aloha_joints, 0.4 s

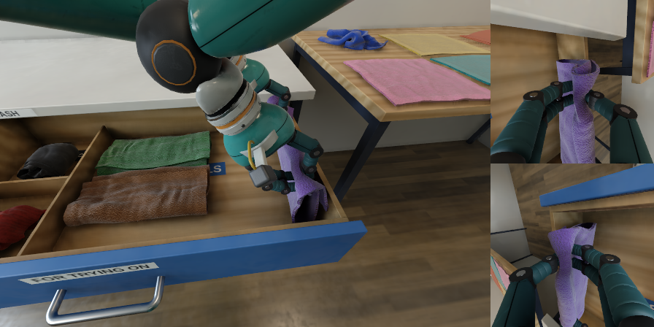R joints 87 19 -100 85 81 -98 -5, 383 -109 804, -2 -59 -81, -3 81 -59, 5, tips 0 -19 145, 12 3 145, -12 2 144. L joints 77 18 -81 54 -80 38 -54, 564 -106 804, 18 -58 -79, -13 -81 57, 7, tips 0 22 146, 12 -3 145, -12 -1 144. Torso joints 489. Base. Head -6 46. Camera 188 -8 1048, 69 -7 -72, -10 -100 0
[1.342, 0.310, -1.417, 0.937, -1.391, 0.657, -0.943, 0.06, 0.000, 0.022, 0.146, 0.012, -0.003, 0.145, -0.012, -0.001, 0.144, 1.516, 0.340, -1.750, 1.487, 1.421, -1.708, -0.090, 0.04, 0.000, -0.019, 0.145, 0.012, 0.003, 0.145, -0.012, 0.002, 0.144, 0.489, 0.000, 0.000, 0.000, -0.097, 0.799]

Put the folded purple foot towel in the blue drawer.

[1.310, 0.288, -1.413, 0.899, -1.389, 0.642, -0.986, 0.00, 0.000, -0.003, 0.134, 0.012, 0.011, 0.137, -0.012, 0.014, 0.136, 1.488, 0.319, -1.762, 1.451, 1.405, -1.690, -0.101, 0.00, 0.000, 0.004, 0.135, 0.012, -0.013, 0.136, -0.012, -0.013, 0.137, 0.489, 0.000, 0.000, 0.000, -0.097, 0.798]
